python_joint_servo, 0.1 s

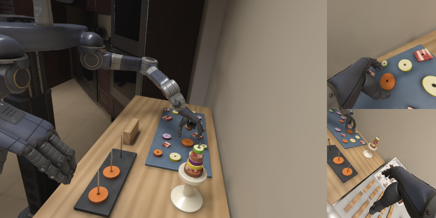R joints 76 81 -42 82 90 -102 -24, 443 -433 273, -1 1 -100, 88 48 0, 96, tips 15 -12 123, 21 106 124, 4 106 125, -13 107 122, -28 104 102. L joints 35 84 -94 78 51 -64 75, 639 170 62, 5 -12 -99, -95 -33 0, 67, tips 15 -6 125, 23 -87 125, 6 -88 125, -10 -40 66, -21 -39 60. Torso joints 583. Base. Camera 717 -625 542, -24 88 -42, 94 32 12
right.servo_j([1.323, 1.422, -0.737, 1.436, 1.577, -1.786, -0.417])
right.gripper.move(0.096)
right.move_thumb(0.015, -0.012, 0.123)
right.move_index(0.021, 0.106, 0.124)
right.move_middle(0.004, 0.106, 0.125)
right.move_ring(-0.013, 0.107, 0.122)
right.move_little(-0.028, 0.104, 0.102)
left.servo_j([0.603, 1.458, -1.640, 1.369, 0.890, -1.121, 1.310])
left.gripper.move(0.067)
left.move_thumb(0.015, -0.006, 0.125)
left.move_index(0.023, -0.087, 0.125)
left.move_middle(0.006, -0.088, 0.125)
left.move_ring(-0.010, -0.040, 0.066)
left.move_little(-0.021, -0.039, 0.060)
torso.move(0.583)
base.move(0.000, 0.000, 0.000)

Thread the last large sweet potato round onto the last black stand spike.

left.servo_j([0.602, 1.453, -1.642, 1.366, 0.885, -1.119, 1.312])
left.gripper.move(0.065)
left.move_thumb(0.015, -0.008, 0.125)
left.move_index(0.023, -0.085, 0.125)
left.move_middle(0.006, -0.085, 0.125)
left.move_ring(-0.010, -0.040, 0.065)
